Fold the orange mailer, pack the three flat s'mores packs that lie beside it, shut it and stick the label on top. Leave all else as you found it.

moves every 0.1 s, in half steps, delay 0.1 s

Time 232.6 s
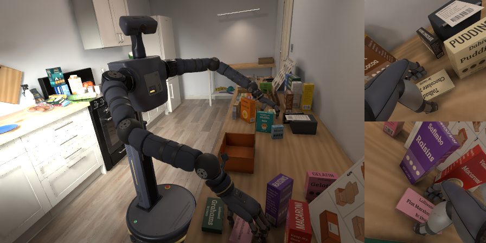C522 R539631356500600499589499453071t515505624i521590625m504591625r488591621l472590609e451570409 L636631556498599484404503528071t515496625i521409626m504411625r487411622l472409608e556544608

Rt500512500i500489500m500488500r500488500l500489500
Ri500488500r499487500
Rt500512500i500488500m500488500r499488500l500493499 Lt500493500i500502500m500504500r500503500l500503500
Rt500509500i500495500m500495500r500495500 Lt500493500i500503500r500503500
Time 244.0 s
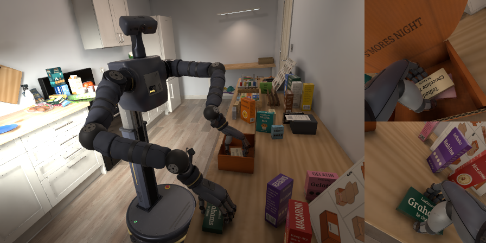C522 R519631371500600499597500475065t515508625i521589626m504588625r487585622l473587609e422569402 L555627446500599484402503520057t516490625i521416625m505420624r488418622l473419609e549544529

Rt500508500i500495500m500497500r500497500l500497500 L500462500m499493501r499499499l500496500
Ri500495500m500497500r500497500 L499424502m500498501r500502500
Rt501508499i500495500l500498500 L494412513498496504500t500495500i500502500m500504500r500503500e515444525
Ri500495500m500497500l500498500 L493424525495494506500t500498500m500503500r500503500l500502500e520448538
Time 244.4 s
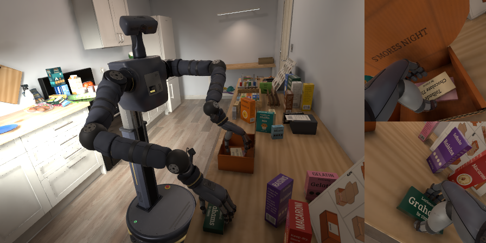C522 R519631371500600499597500475060t515510625i521586625m504584625r487582622l472583609e422569402 L555619447500599484402503520062t515491625i521416625m504412626r487413621l473414609e550540531

Rt500508499i500495500m500497500l500497500 L508452545487488514500t500501500i501500500m500500499r500503500e531466563
Ri500494500m500496500 L526478563482484520500t500496500i500503500m500501500r500504500l499504500
L531488567478486525500t500499500i500503500m500504500
R497504501 L526488563474490528500t500497499i500505500m500505500r500504500l500503500
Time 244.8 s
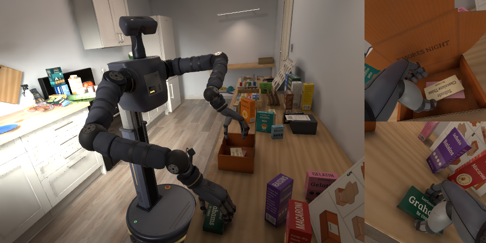C522 R519631371500600499597500475057t516512624i521584625m504583625r487582622l472580609e422569402 L556607456492596475401495512058t515489625i521417625m504415625r487417621l473416609e556532544

R497480501t499509500m500496500l500499500e498484495 L521488556474496528500t500497499m500505500l500502500
R501456507 L515482549474504528500t500498500m500501500r500504500l500503500
R516446536503504499500 L515476544473510525500t500494500i500504500m500502500
R530458573507510499500 L515472544471512520500t500496500i500504500m500505500r500504500l500504500
